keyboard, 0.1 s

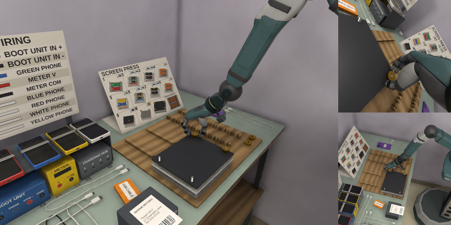R 106 478 748, 5 99 13, -93 -1 38, 34, tips 16 22 124, 24 71 125, 6 72 125. Base. Camera 563, 0 46 89, 100 -1 0

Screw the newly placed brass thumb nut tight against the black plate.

> a1 f1 s1 i4 q5
